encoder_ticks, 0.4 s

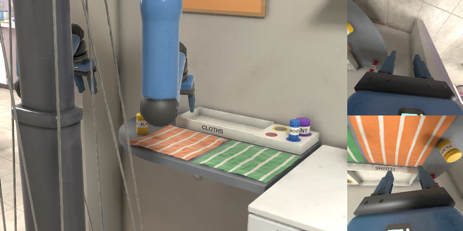R joints -23 -13 126 -3 -88 7, 413 -87 119, 42 12 -90, -27 96 0, 66. L joints 18 -15 133 5 -101 -16, 376 289 136, 31 1 -95, 0 100 1, 48. Torso joints 775. Base. Camera -963 -854 569, 83 48 -29, 50 -86 1
1784,1900,3487,2009,1050,2123,66,2249,1877,3566,2107,897,1868,48,775,0,0,2048

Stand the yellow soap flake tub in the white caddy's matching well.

1573,1948,3433,1952,1045,2251,66,2249,1877,3566,2107,897,1868,48,775,0,0,2048
